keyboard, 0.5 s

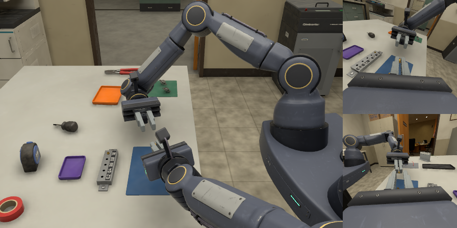R -65 470 699, 28 0 -96, -96 0 -28, 19. L -38 485 628, -32 26 91, 92 -13 36, 5. Camera 585, 0 53 85, 100 0 0

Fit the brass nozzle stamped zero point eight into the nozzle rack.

R> d8 s29 L> a4 r7 w3 i10 e4 j10 x1
